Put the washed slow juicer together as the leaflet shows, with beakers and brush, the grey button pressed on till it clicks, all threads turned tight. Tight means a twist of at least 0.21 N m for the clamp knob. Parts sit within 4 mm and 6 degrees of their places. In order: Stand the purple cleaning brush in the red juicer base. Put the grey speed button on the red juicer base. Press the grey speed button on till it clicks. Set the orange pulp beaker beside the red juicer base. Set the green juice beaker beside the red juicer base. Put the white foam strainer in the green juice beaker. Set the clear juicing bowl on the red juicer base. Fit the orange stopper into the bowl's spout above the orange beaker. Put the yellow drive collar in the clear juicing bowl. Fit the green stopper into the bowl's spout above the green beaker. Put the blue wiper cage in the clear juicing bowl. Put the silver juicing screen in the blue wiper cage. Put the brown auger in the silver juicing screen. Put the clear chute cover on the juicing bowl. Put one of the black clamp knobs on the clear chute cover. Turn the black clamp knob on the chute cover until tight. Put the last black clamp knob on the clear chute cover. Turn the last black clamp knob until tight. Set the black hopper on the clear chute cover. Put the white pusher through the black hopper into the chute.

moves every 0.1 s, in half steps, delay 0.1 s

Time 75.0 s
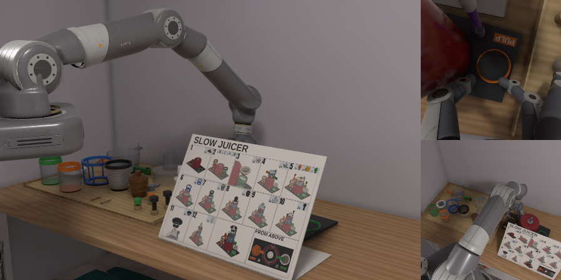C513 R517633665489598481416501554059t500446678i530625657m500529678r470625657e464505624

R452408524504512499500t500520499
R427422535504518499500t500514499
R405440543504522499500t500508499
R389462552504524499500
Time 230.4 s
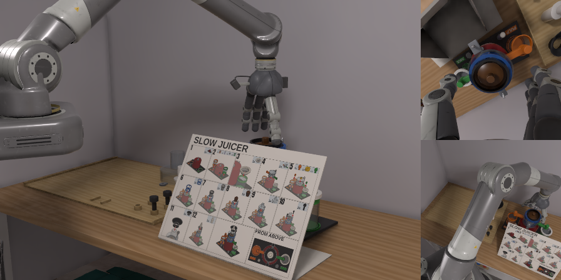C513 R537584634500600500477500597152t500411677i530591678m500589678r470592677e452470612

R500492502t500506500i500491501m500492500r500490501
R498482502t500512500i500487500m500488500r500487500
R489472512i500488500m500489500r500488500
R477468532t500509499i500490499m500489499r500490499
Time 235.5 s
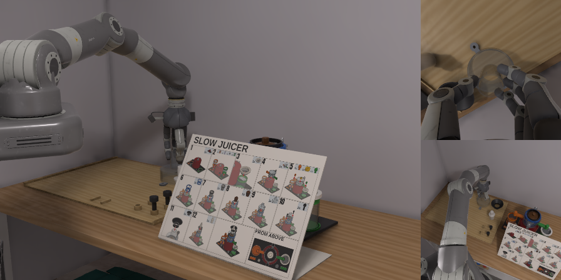C513 R469625729500600500479500598048t500465676i530522678m500536678r470521677e421515652

Rt500527492i500492497m500484497r500493497
Ri500490497m500481496r500492497
Rm500479496
Rt500523492m500479495
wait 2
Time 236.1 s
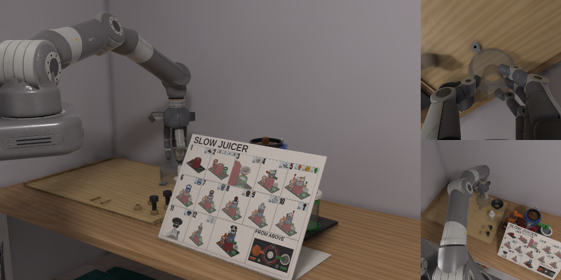C513 R469625729500600500479500598047t500468675i530523677m500538679r470520676e421515652

R500488500
R500472498
R500446498
R503422495
R511400486e489434485
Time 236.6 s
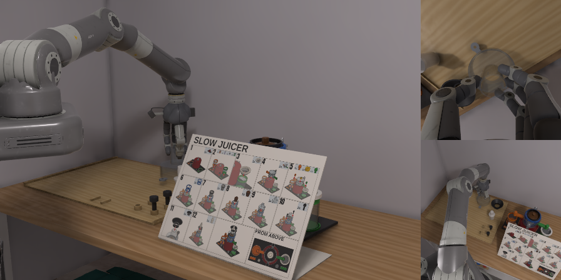C513 R469617729500600500479500598047t500468675i530523677m500538679r470520676e420507651

R518388475e490424479
R526384463500502500500e496418472
R533388450500504502500e501418465
R544398438e506424462
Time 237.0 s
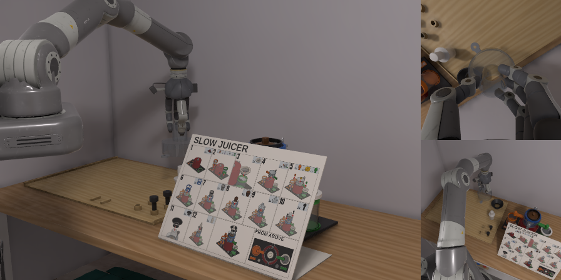C513 R473593722500600501480499598047t500468675i530523677m500538679r470520676e419489645

R552406429498502500500
R558418420498504500500
R561426415
R565436410500502502500
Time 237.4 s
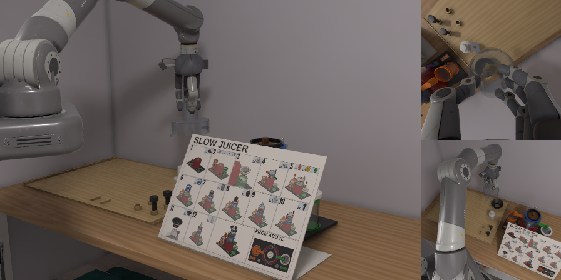C513 R485573707500600501482499598047t500468675i530523677m500538679r470520676e421474635

R567444406500502502500e519456457
R570452403498504500500
R570458403
R571464401500502500500
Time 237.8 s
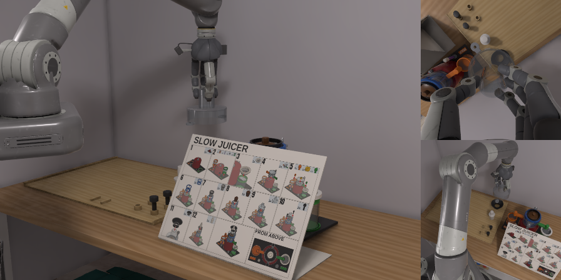C513 R499562686500600502484498599047t500468675i530523677m500538679r470520676e426464625

R571468401500504502500
R571472399e530484466
R572476401498502500500e531490468
R572480401e534492466
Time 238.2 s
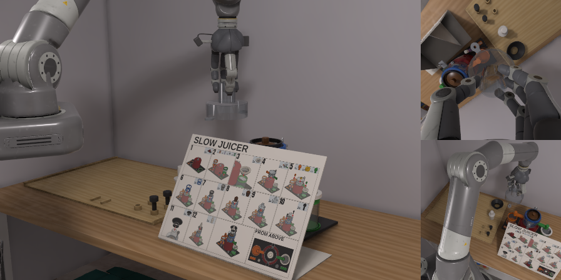C513 R517555661499600502486498599047t500468675i530523677m500538679r470520676e433460616

R573484399500502500500e538496467
R570494403500504500500e539502472
R562506411e540508476
R547526432e534512485
